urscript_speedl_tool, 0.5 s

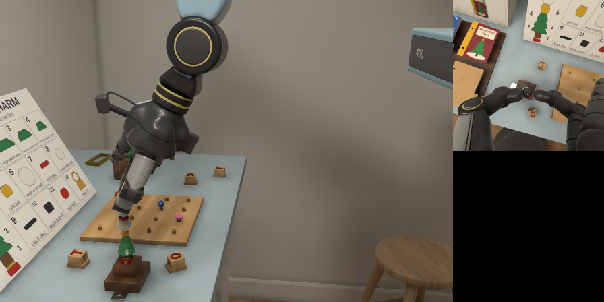R -171 308 685, -47 88 -2, -11 -4 99, 18, tips 0 -22 158, 30 125 157, 0 20 160, -30 124 158. Base. Camera 1261, 0 31 95, 100 0 0

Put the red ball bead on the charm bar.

speedl(in_tool([0.046, 0.045, -0.083, -0.05, 0.12, 0.11]), a=5)
rq_move(218)
set_thumb([0.000, -0.004, 0.000])
set_index([0.000, 0.000, 0.000])
set_middle([0.000, 0.005, 0.000])
set_ring([0.000, 0.000, 0.000])
set_base([0.000, 0.000, 0.000])
